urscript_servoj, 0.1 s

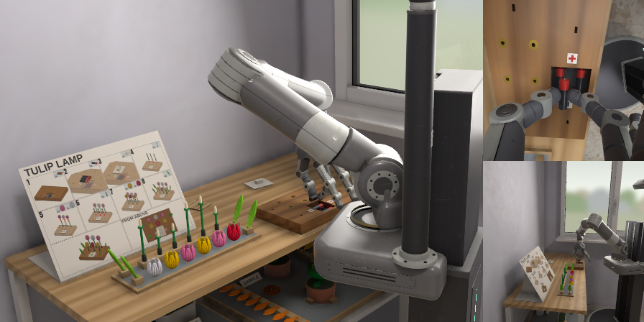R joints -24 53 -89 131 41 75 78, 327 -291 876, 1 -5 -100, -94 34 -2, 7, tips 0 -16 176, 30 113 166, 0 15 178, -30 113 166. Torso joints 676. Base. Camera -342 1381 1608, 45 -83 -33, -89 -46 -6
servoj([-0.4217, 0.9245, -1.5575, 2.2905, 0.7130, 1.3046, 1.3637])
rq_move(243)
set_thumb([0.000, -0.016, 0.176])
set_index([0.030, 0.113, 0.166])
set_middle([0.000, 0.015, 0.178])
set_ring([-0.030, 0.113, 0.166])
set_torso([0.676])
set_base([0.000, 0.000, 0.0000])

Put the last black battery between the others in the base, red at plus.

servoj([-0.4049, 0.9326, -1.5471, 2.3107, 0.7330, 1.2828, 1.3482])
rq_move(255)
set_thumb([0.000, -0.011, 0.174])
set_middle([0.000, 0.007, 0.175])
set_base([0.000, 0.000, -0.0002])
